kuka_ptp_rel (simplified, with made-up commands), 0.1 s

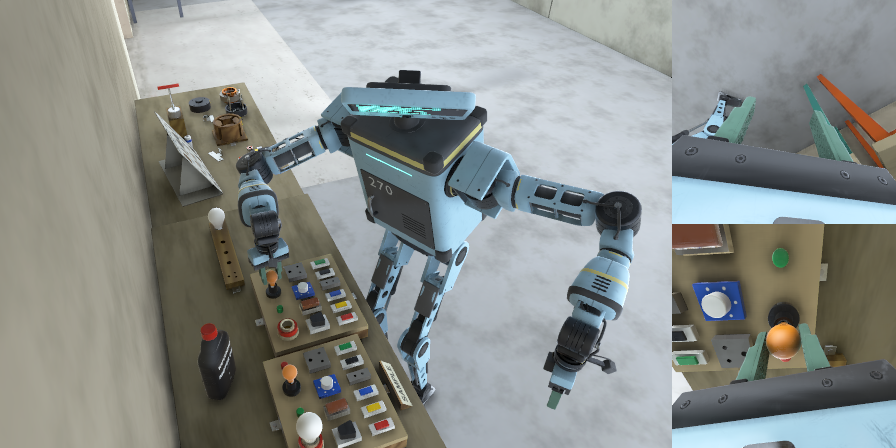R joints 83 34 -74 99 -109 95 167, 477 -159 120, 0 0 -100, 96 -27 0, 37. L joints 66 107 -80 100 96 -60 96, 249 646 107, 0 1 -100, 97 24 0, 68. Torso joints 478. Base. Camera 1151 802 1258, -55 -55 -63, -70 72 -2

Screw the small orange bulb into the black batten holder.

R: PTP_REL {A1 -0.04, A2 0.00, A3 -0.03, A4 -0.05, A5 -0.01, A6 -0.05, A7 -0.18}
R: GRIP(47.6)
